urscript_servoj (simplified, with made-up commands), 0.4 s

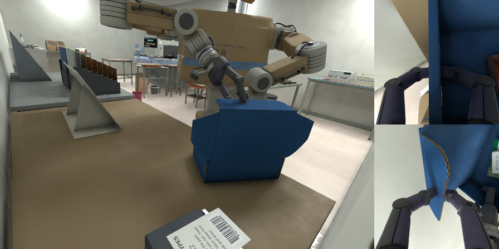R joints 93 38 -95 128 -48 -45 -29, 466 -92 234, 69 44 -57, -63 -1 -78, 0, tips 0 -6 144, 0 7 147. L joints 78 -8 -115 83 -72 -44 -84, 435 54 9, 57 6 -82, 5 -100 -4, 4, tips 0 12 129, 0 -9 130. Torso joints 518. Base. Camera 928 -316 352, -91 16 -38, 14 99 8
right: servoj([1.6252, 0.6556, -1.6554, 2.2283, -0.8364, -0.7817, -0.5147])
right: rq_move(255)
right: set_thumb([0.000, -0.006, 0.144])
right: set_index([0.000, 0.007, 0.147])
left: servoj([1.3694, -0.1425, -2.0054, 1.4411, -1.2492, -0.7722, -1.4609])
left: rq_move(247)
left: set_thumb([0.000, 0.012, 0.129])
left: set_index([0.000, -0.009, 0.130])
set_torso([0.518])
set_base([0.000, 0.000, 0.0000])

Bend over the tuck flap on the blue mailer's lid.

right: servoj([1.6183, 0.6500, -1.6610, 2.2259, -0.8407, -0.7805, -0.5111])
right: set_thumb([0.000, 0.009, 0.137])
right: set_index([0.000, -0.017, 0.132])
left: servoj([1.3693, -0.1428, -2.0074, 1.4407, -1.2463, -0.7730, -1.4643])
left: rq_move(255)
left: set_thumb([0.000, 0.000, 0.121])
left: set_index([0.000, 0.011, 0.116])
set_base([0.000, 0.000, -0.0002])
